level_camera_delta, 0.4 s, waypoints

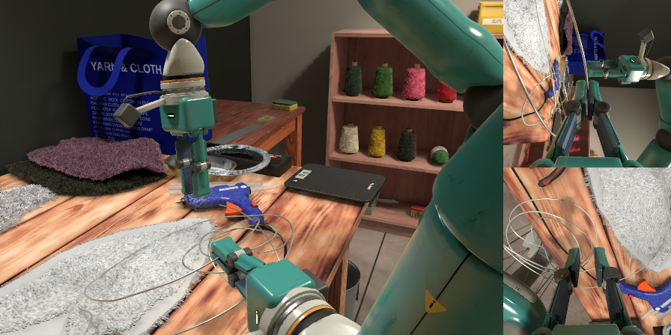R -92 260 581, 6 99 -15, -67 16 72, 19. L -37 274 417, -53 0 85, 0 -100 -1, 1. Camera 446, -1 37 93, 100 2 0

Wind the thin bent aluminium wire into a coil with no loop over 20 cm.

R531502496499597476500 L500500499500500500499
